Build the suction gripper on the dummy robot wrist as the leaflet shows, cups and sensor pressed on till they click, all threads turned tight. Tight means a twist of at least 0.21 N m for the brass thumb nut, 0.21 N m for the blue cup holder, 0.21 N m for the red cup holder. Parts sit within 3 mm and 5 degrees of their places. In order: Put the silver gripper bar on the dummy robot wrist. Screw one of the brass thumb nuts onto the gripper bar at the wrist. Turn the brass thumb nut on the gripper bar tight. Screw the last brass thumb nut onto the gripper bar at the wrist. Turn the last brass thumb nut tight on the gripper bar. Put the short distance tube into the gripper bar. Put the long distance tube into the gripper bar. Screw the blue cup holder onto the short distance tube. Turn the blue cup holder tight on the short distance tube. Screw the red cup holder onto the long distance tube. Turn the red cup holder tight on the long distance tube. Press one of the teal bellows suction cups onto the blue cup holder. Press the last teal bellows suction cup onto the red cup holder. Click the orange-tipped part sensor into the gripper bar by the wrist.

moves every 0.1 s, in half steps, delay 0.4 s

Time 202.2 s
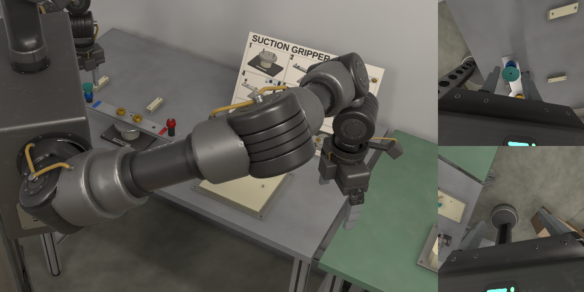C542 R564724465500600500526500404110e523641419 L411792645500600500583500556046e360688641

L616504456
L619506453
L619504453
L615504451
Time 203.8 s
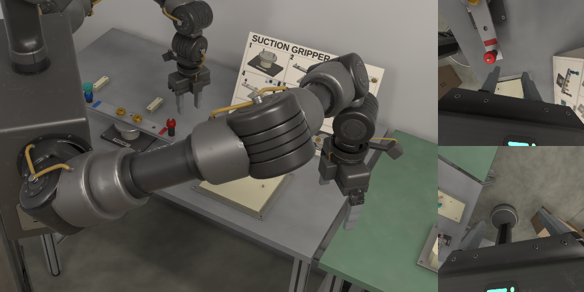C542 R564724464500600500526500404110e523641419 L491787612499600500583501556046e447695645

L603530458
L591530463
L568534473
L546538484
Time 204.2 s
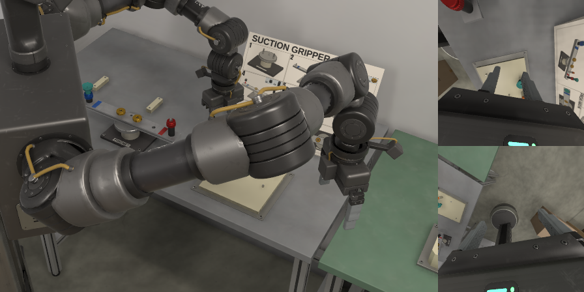C542 R564724465500600500526500404110e523641419 L518795601499600499583501556046e473701627

L525542492
L511538499
L502524501
L500512500
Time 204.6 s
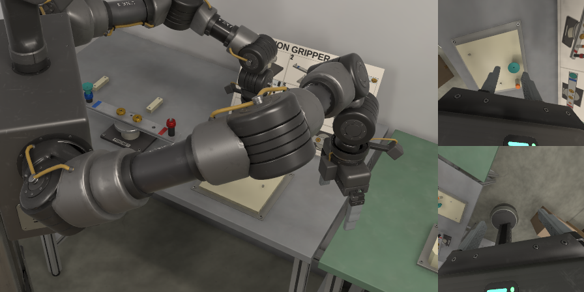C542 R564724464500600500526500404110e523641419 L533800594499600499583501556046e483704615

hold
hold
hold
L498514501
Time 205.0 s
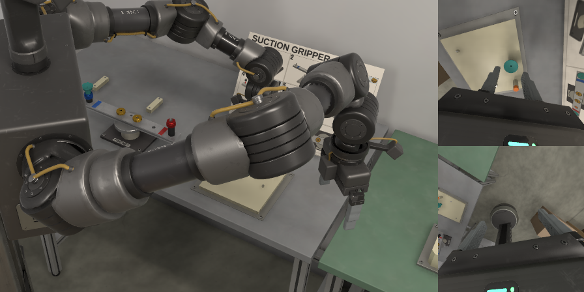C542 R564724465500600500526500404110e523641419 L537808593500600499583501556046e486710609

L498528501
L498538501
L500536500
L500528500
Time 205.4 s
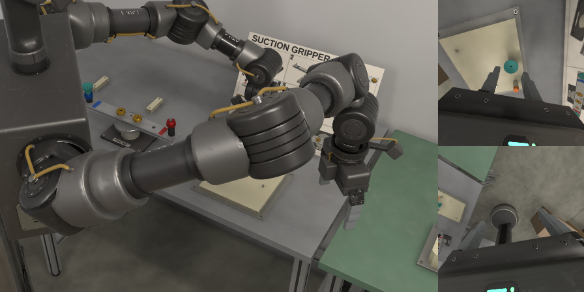C542 R564724464500600500526500404110e523641419 L537809593500600500583500556046e486710609

L500520500
L500510500
hold
hold
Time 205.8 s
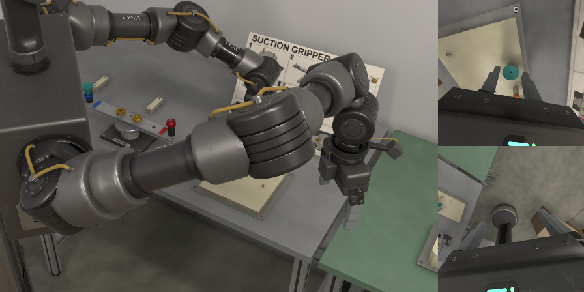C542 R564724465500600500526500404110e523641419 L537816593500600500583501556046e486715606

L498500499500500500478
hold
hold
hold
hold
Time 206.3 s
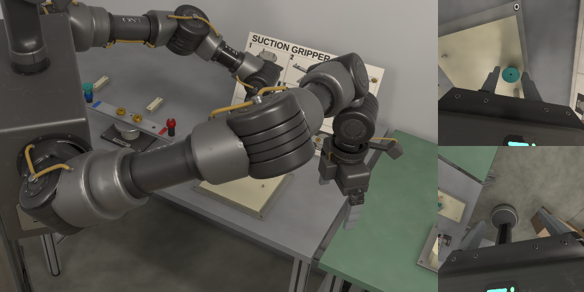C542 R564724465500600500526500404110e523641419 L537818593500600500583500556046e486716605

hold
hold
hold
L499478502
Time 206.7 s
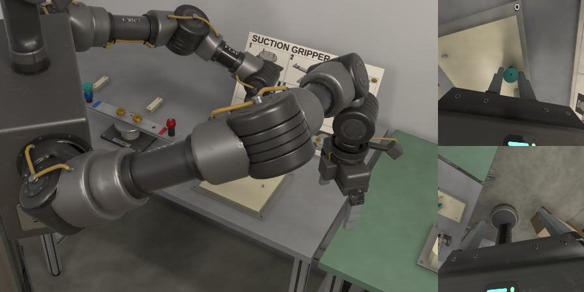C542 R564724465500600500526500404110e523641419 L537818593500600500583500556028e486716605

L495454503
L477436506500506500500
L454432510500514500500
L427434517500524500500
L406442523500530500500
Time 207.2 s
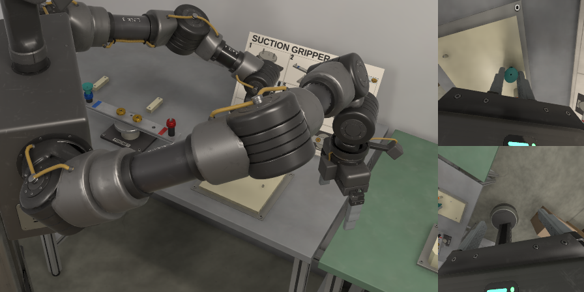C542 R564724464500600500526500404110e523641419 L537815594500600500583500556026e486713608

L395446525500532500500
L391448525499534502500
L392448524499534502500
L394448524499534502500e424458557
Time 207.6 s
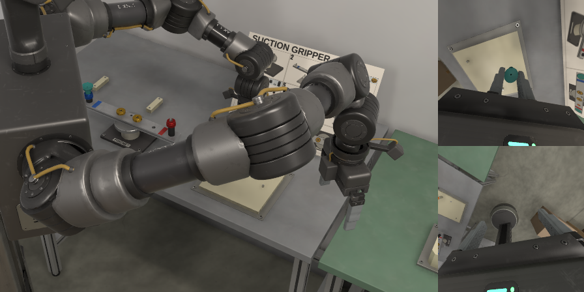C542 R564724464500600500526500404110e523641419 L528803595500600500588500548026e480705619

L398450523499532502500
L405454521499530502500
L415460520499526502500
L429466517499522502500e440464527
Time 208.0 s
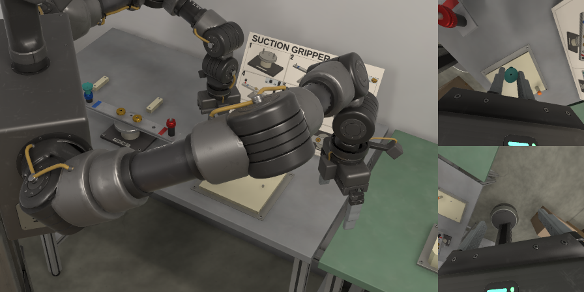C542 R564724465500600500526500404110e523641419 L504791601501600500597499524026e460695638

L440474514499520502500e450466521
L452484509499516502500
L467498505499510502500
L477512506499506502500
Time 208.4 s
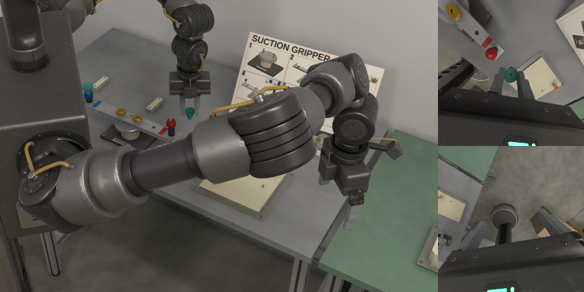C542 R564724465500600500526500404110e523641419 L488783605501600500600499506026e448691645

L486522504499504502500
L493526502
L498520499
L500510500
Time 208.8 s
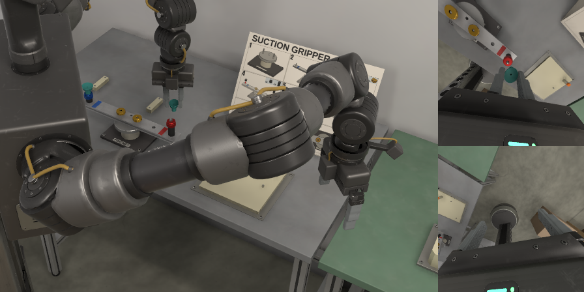C542 R564723464500600500526500404110e523641419 L477779608501600500600499495026e439686648

L500504500
hold
hold
hold
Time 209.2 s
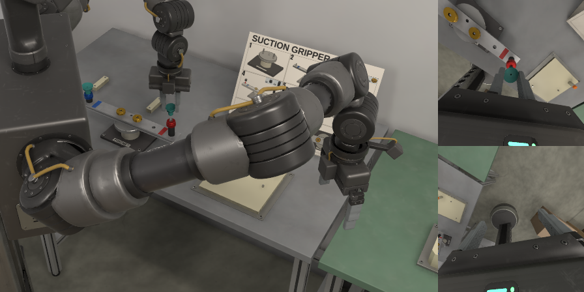C542 R564724465500600500526500404110e523641419 L476784608500600500600500493027e439689648

hold
hold
L501504496
L501508496
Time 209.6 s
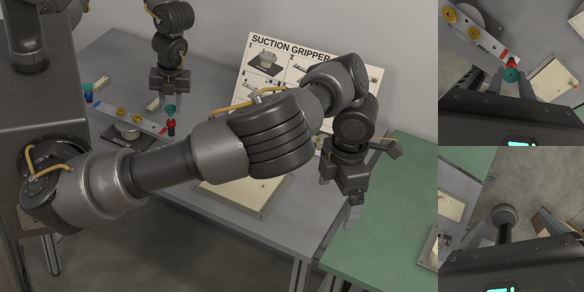C542 R564724464500600500526500404110e523641419 L476784608500600500600500493031e439689648

L501512496
L501516498
L500520500
L500522500
L500522500
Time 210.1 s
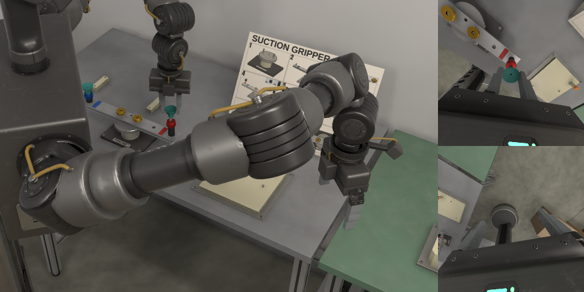C542 R564724464500600500526500404110e523641419 L476785608500600500600500493033e440690648

L500520500
L501518498
hold
hold
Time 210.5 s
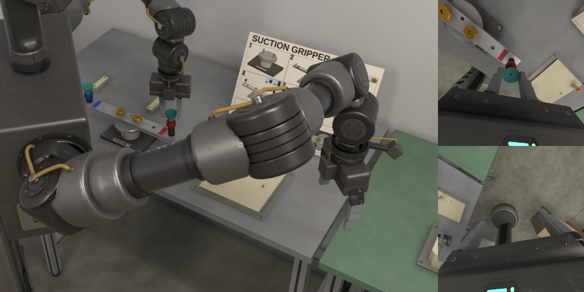C542 R564724465500600500526500404110e523641419 L476789608500600500600500493033e440692648

hold
hold
L501512498
L501504498
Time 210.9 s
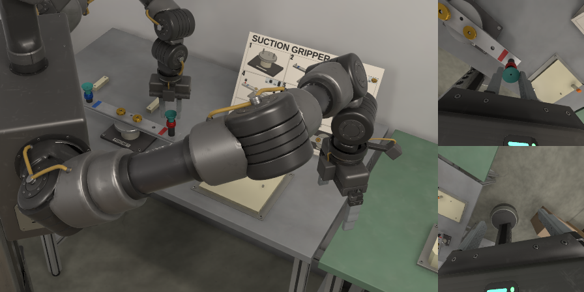C542 R564724464500600500526500404110e523641419 L476789608500600500600500493033e440692648

L501498498
L501492498
hold
L501490498
hold
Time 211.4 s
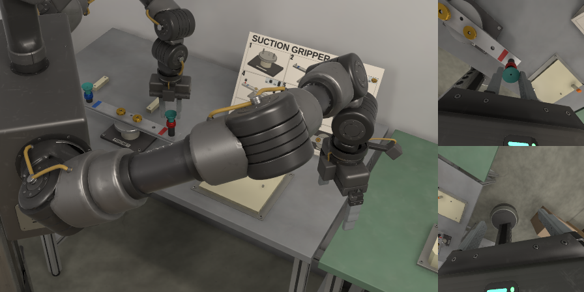C542 R564724465500600500526500404110e523641419 L476789608500600500600500493033e440693648

hold
L501490498500500500513
hold
hold
hold
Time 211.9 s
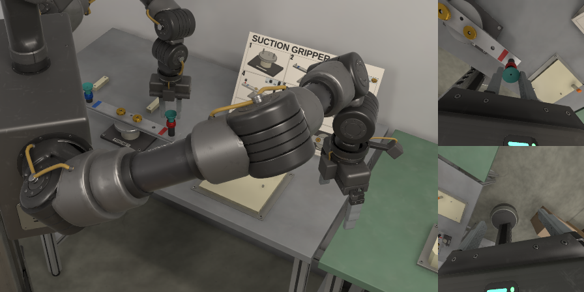C542 R564724465500600500526500404110e523641419 L476789608500600500600500493033e440693648

hold
hold
hold
hold
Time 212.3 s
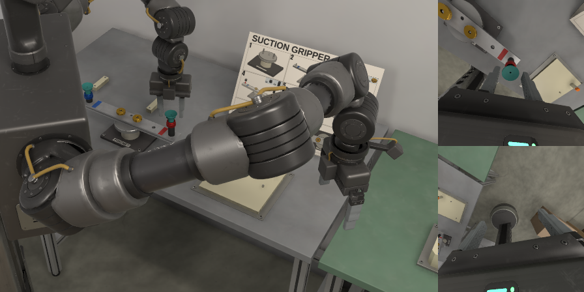C542 R564724464500600500526500404110e523641419 L476788608500600500600500493046e440692648

L501478498
L505456497
L521454493e514466496
L539468488500500500480
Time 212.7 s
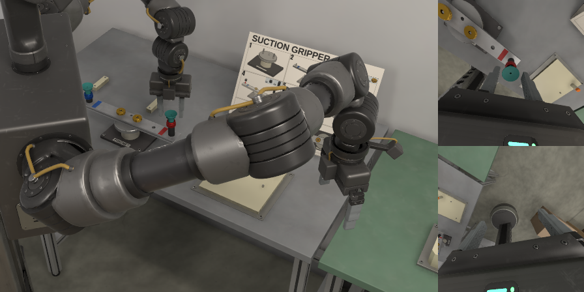C542 R564724465500600500526500404110e523641419 L476788608500600500600500493046e440692648

L566494481500498500500
L588516475500496500500
L604530469500496500500
L609534466500496500500
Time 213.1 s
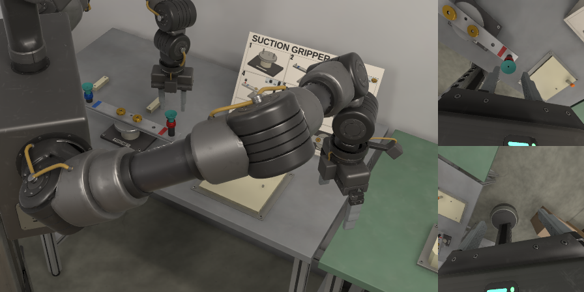C542 R564723465500600500526500404110e523641419 L480780607500600500600500493045e443686647

L611534467500496500500
L611534467501496498500
L611534467501496498500
L611534467501496498500
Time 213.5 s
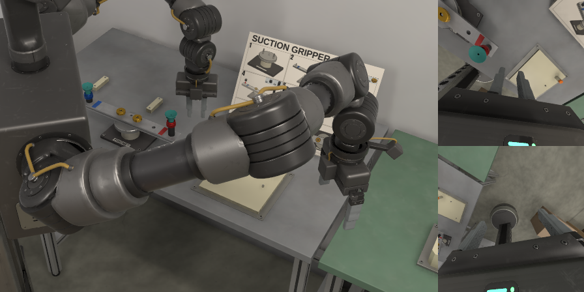C542 R564724465500600500526500404110e523641419 L500785601500600500600500496026e460689638

L613534467501496498500
L613534469501496498500
L602532470
L589530473501496498500
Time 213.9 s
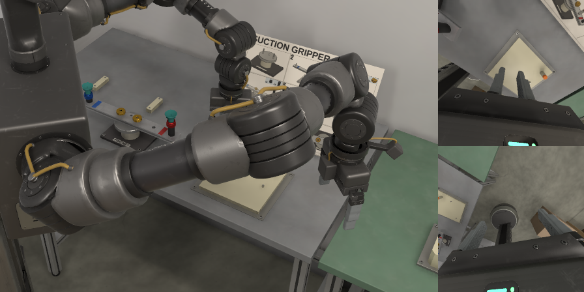C542 R564724465500600500526500404110e523641419 L523792594499600500600501499026e478695623

L568534480
L547538488
L524540496
L510536501
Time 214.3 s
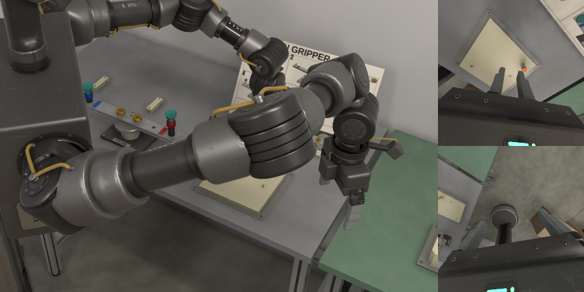C542 R564724465500600500526500404110e523641419 L542798588499600499600501501026e489700607

L501526502
hold
L499502502
L500500500
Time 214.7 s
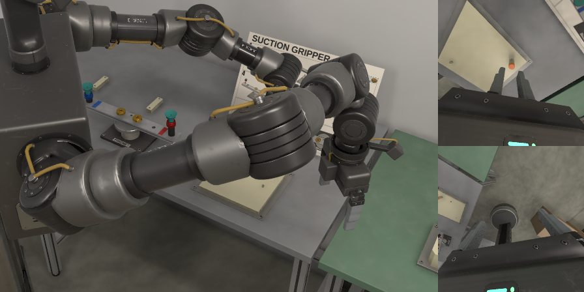C542 R564724464500600500526500404110e523641419 L550806585500600500600500502026e495708590

hold
hold
hold
L500514500
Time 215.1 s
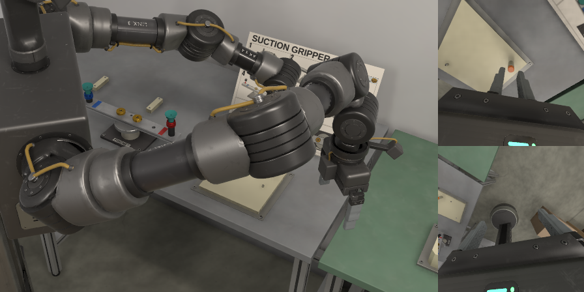C542 R564724464500600500526500404110e523641419 L550808585500600500600500502026e495709589

L500530500
L498538499
L500534500
L500528500
L500520500
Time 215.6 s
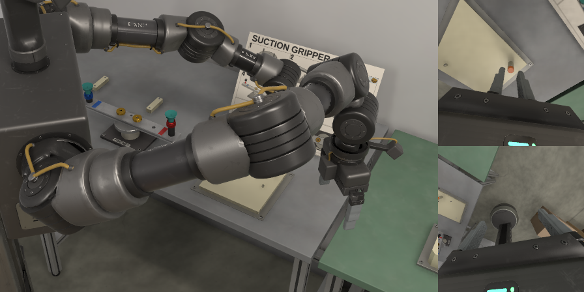C542 R564724465500600500526500404110e523641419 L550811586500600500600500502026e496712587

L500510500
hold
L500500500
L500500500500500500474
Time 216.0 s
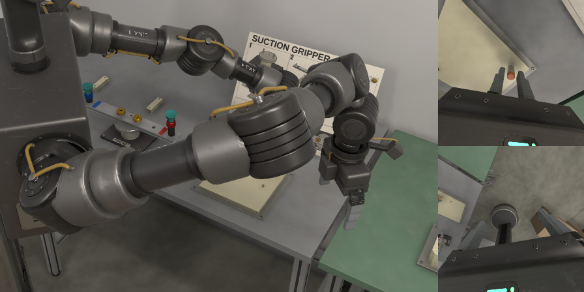C542 R564724464500600500526500404110e523641419 L550817585500600500600500502026e495717582

hold
L500500500
hold
hold
hold
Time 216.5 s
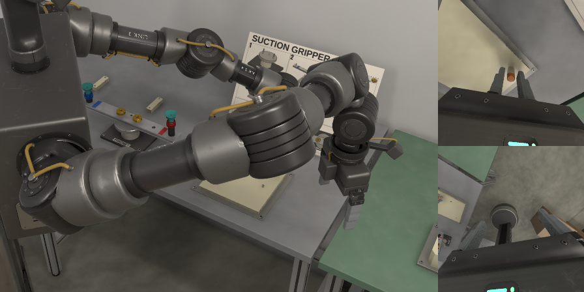C542 R564724465500600500526500404110e523641419 L550817585500600500600500502021e495718581

L500474500
L495448503
L481426509
L457422513
L429426524500502500500
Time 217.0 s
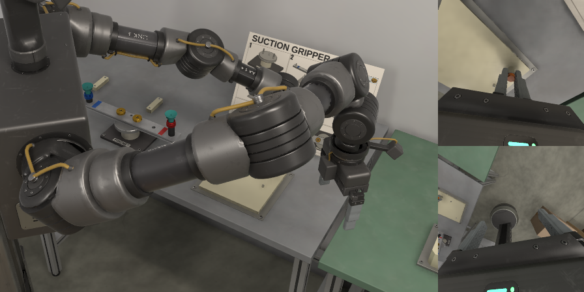C542 R564724464500600500526500404110e523641419 L550817585500600500600500502015e495716583

L403438533
L388446537499504502500
L383448538
L385448538499504502500e420458592
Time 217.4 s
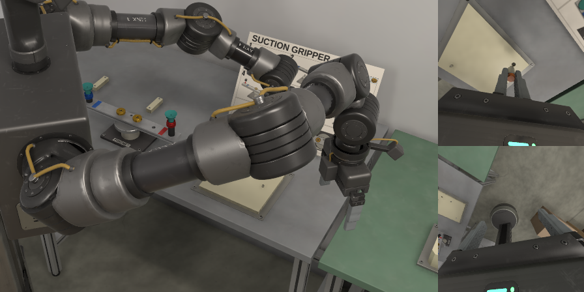C542 R565724464500600500526500404110e523641419 L547804587501600500600499502015e493706597

L385448538e417458582
Re500500500 L384448536499502504500e410460575
L383448538499502504500
L388454537499504502500
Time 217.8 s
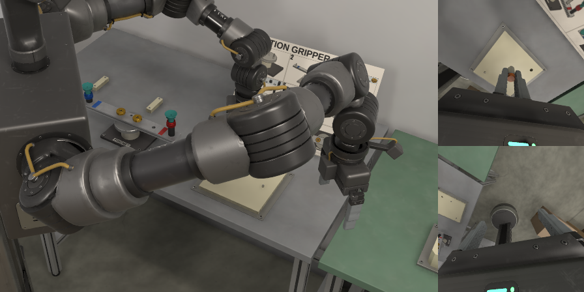C542 R564724465500600500526500404110e523641419 L526792594501600501600499500015e479696622

L397462535e412472546
L410474531499502502500e421468538
L423484524499502504500e431476530
L439492518
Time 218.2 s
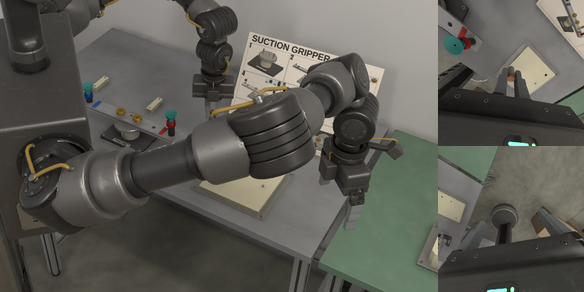C542 R564724464500600500526500404110e523641419 L500780603501600501600499497015e455687641

L450498515499502502500
L454502514
L452506516
L449514519
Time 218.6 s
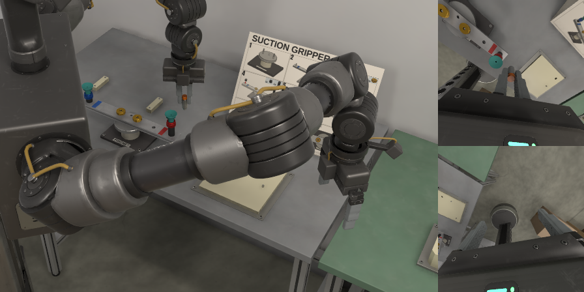C542 R564723465500600500526500404110e523641419 L484775608501600500600499496015e443682646

L447526518499502502500
L454536514
L468540510
L481538507
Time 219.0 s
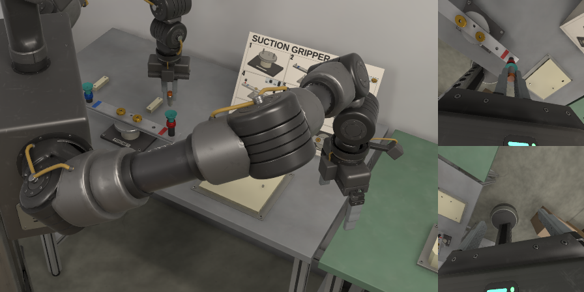C542 R564724465500600500526500404110e523641419 L474775612500600500600500495015e433683650

L489538503
L491546502
L491554502
L493548502501500498500
